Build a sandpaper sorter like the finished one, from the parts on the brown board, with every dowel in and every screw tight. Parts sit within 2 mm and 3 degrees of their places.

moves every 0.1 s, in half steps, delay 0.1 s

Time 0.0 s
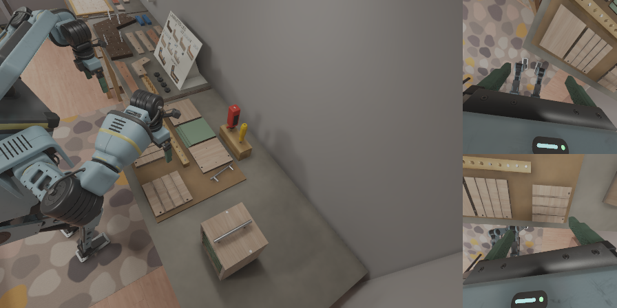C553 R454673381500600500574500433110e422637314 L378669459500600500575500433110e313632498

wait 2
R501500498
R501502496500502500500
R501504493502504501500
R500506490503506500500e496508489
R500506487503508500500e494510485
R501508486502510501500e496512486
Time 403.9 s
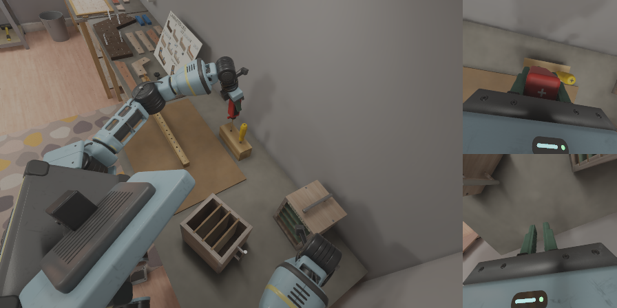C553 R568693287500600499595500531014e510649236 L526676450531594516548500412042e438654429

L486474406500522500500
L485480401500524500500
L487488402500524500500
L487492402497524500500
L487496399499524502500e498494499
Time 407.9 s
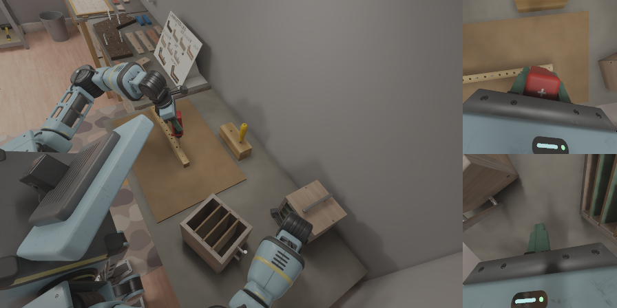C553 R560709304498600497586504551000e510658250 L467681421534594507520500402042e380654445

R492508437483558517500
R489506440482562519500
R487508440482562519500
R487506443482560519500
R487506443482560519500
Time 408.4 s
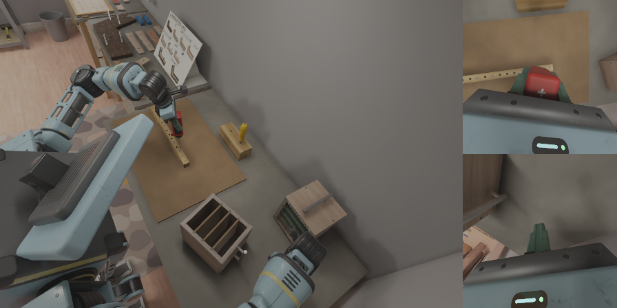C553 R558711287477597489597523496000e510659246 L467681421534594507520500402042e380654445

R483510445483562517500e500506484
R481512451483562517500
R476514476483560517500
R471520505484560520500
R472520531484560520500
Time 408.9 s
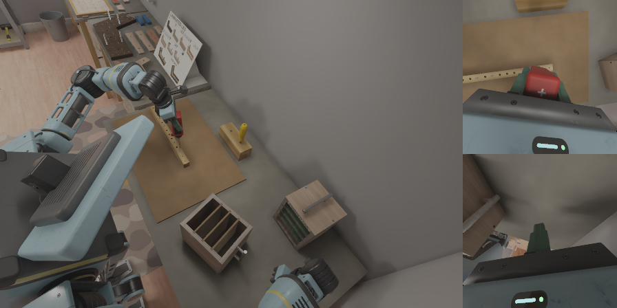C553 R552715277455589494573533440000e509663242 L467680421534594507520500402042e380654445

R477514551482562519500
R482508560482562519500
R485506563483562517500e506510528
R487506561483562517500e505504522
R487506561483562517500
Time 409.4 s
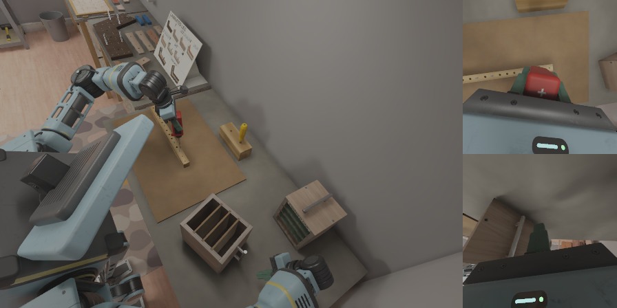C553 R547718291441580512521529407000e511668248 L467680421534594507520500402042e380654445

R488508562482560519500
R490506564482562519500
R490506564483562517500
R491506559485562519500
R492506558486558517500
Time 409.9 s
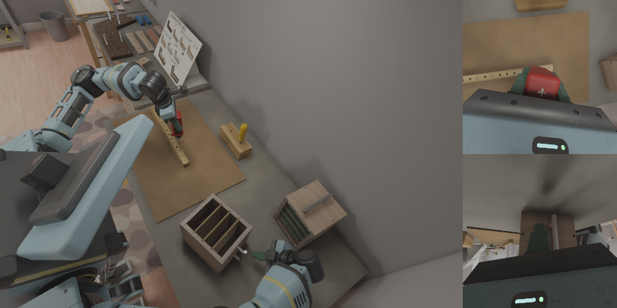C553 R544720308441573534463512408000e511670250 L467681421534594507520500402042e380654445

R494506552486552514500e496510479
R496502533490534510500e499514486
R499502514496518505500e499510489
R501500506e499504494
hold
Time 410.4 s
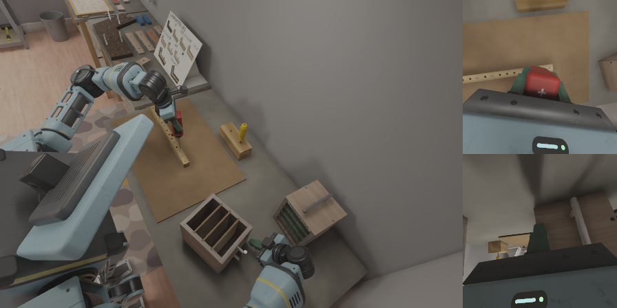C553 R543721318448571547434500425000e511672246 L467681421534594507520500402042e380654445

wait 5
R500500497
hold
hold
hold
L497504500499502502500
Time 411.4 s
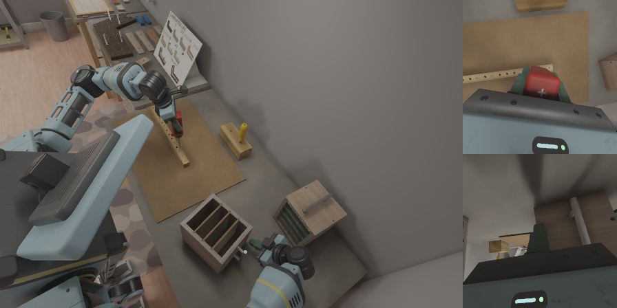C553 R543721318448571547434500425000e511672245 L467681421534594507520500402042e380654445

L496508502
L497510503500500503500
L497508503500500503500
L499508502
L498508499
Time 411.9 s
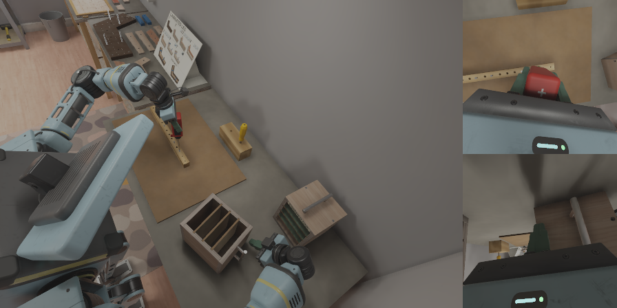C553 R543721318448571547434500425000e511672245 L467683421532594506519500402042e380655445

L498508499
L500506500
L502506501
L503504503
L500504503
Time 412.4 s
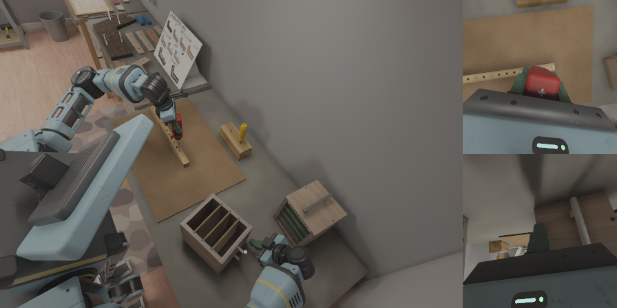C553 R543721318448571547434500425000e511672245 L467685421532594506520500402042e380656445

L497504503
L496504502500500500500
L496504499
L498504496
L501504496
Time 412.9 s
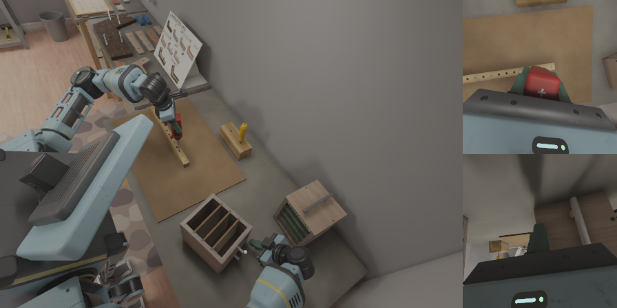C553 R543721318448571547434500425000e511672245 L466685421533594506519499402042e379656445

L503504497
L504504498
L504504501
L503504503
L500506503
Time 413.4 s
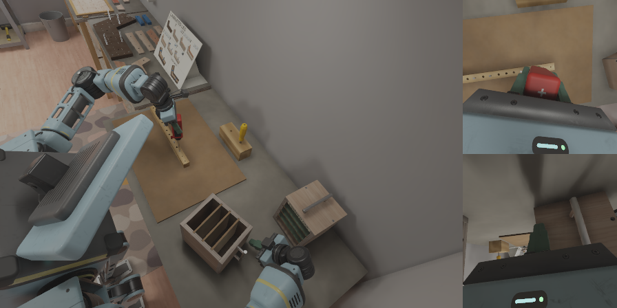C553 R543721318448571547434500425000e511672245 L467685421532594506519500402042e380656445

L499506502
L497498500
L499488502
L500474500
L500464497
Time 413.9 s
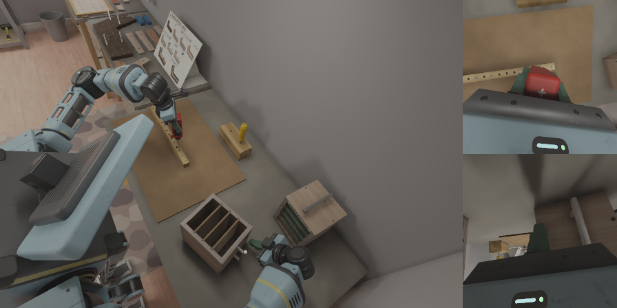C553 R543721318448571547434500425000e511672245 L467683421532594506519500402042e380655445

L498460499
L500464500
L500478500e498484496
L500492500
L500496500
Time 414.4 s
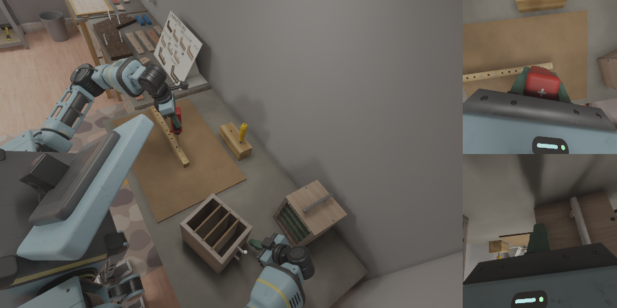C553 R543721318448571547434500425000e511672245 L467676421532594506519500402042e381652444

hold
hold
L494498482483486505500
L487500462467470509500
L485500455461464510500
L487498456461464510500
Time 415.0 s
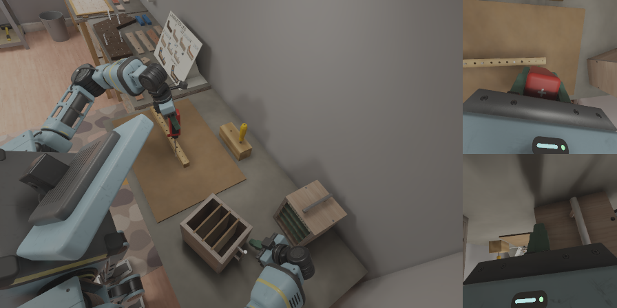C553 R543721318448571547434500425000e511672245 L465676415527596493537483409042e382652444

R499500502 L487496456460464511500
L487496456460464511500
L488498457461464510500
L488500457461464510500e482508506
L488502457458464510500
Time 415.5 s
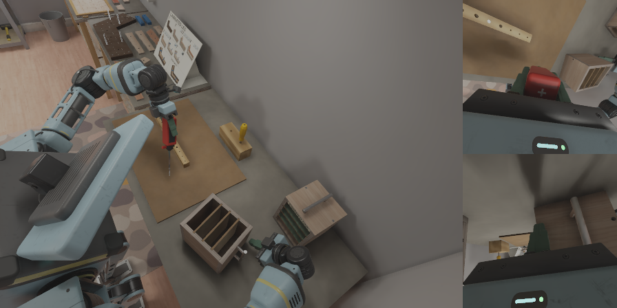C553 R543721318448571547434500425000e511672245 L461676403525591466567459438042e380655445

L490504458458464510500
R500500500499500502500 L492512462460464511500
L494518467461464510500
L495524471461464510500
L496526476461464510500
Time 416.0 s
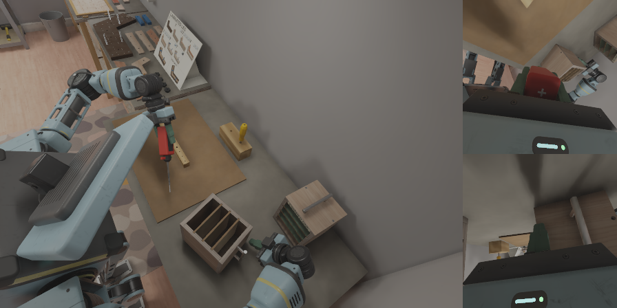C553 R543721318447571546434499425000e511672246 L459680393532577444585451482042e372662448

L496528479458464510500
L497530485458464510500
L499530489461464510500
L502530491461464510500e455522502
L503532493461464510500
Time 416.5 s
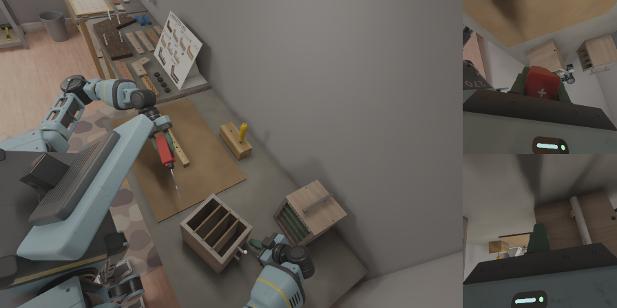C553 R543721318447571546434499425000e511672246 L459688389546559433588460525042e363670449

R499500502 L504532495461464510500
L503532497461464510500
L503532500460464509500
L504532501460464509500
L503536503464468509500
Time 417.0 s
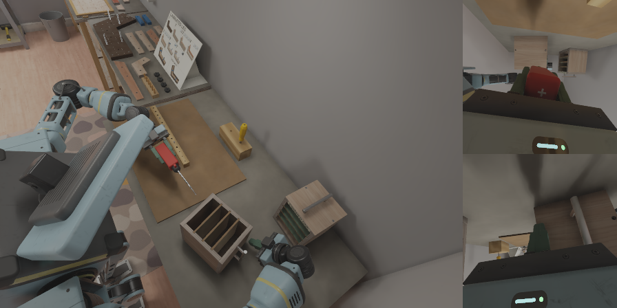C553 R543721318447571546434499425000e511672246 L460697388564539434575486565042e352676449

L502560501477478507500
L500588500489490504500
L500602500
L501596498
L512558489
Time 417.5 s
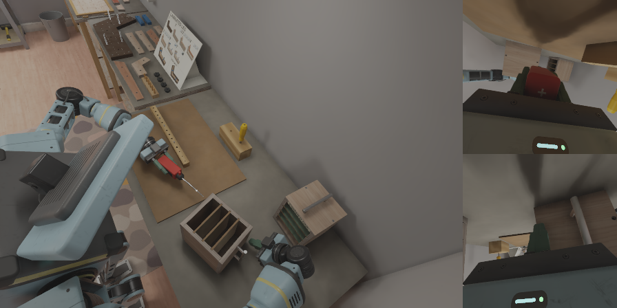C553 R543721318447571546434499425000e511672246 L461718388571532438566500575042e349685448

L521518481e534508502
L517498485e526496503
Le509494502
R497498500
L500498500500500497500
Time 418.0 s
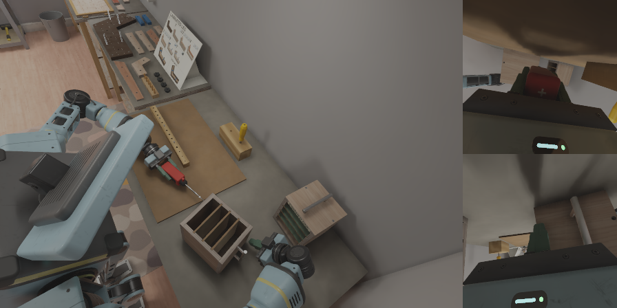C553 R543721318447571546434499425000e511672246 L464723386571532438566500575042e355688448

L500498500
hold
hold
hold
R494502501502500501500
R492502501
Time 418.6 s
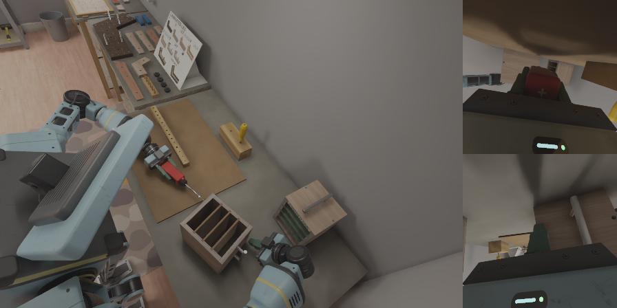C553 R542721318447571547434500425000e511673245 L464723386572532438566499575042e354688448

R490502502
R491500505
hold
hold
hold
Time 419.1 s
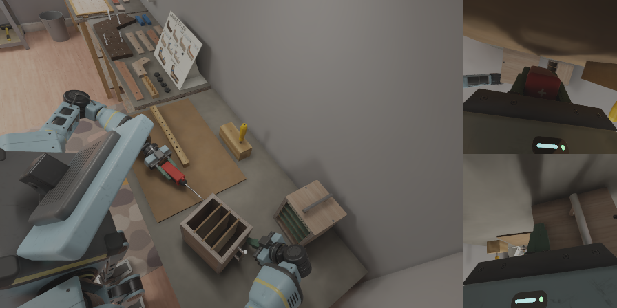C553 R540721319447571547434500425000e511673244 L464723386572532438566499575042e354688448

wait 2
L508494493497500500500
L514490489
L516492487
L512496489
L509498492
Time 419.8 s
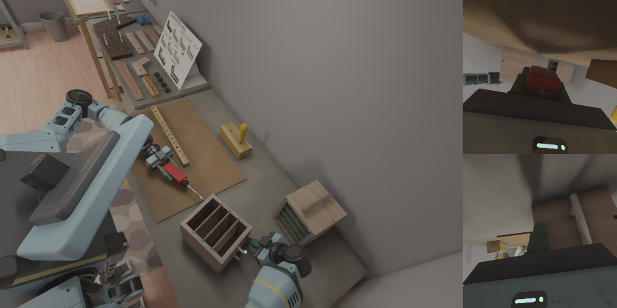C553 R540721319447571547434500425000e511673244 L466721384571531438566500575042e357687448

L505498494
L505498497
L505498497
hold
hold
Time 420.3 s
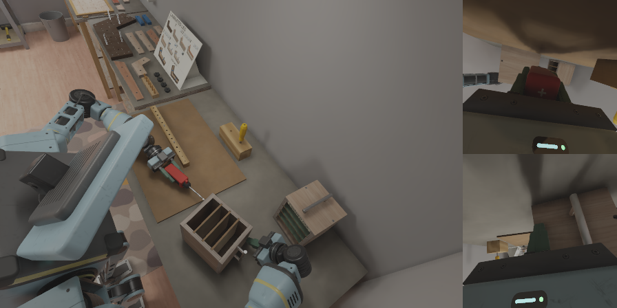C553 R540721319447571547434500425000e511673244 L468721382572531438566500575042e360687449

hold
L504498495
L508498491
L510498490
L509498492
R499500502 L508498493
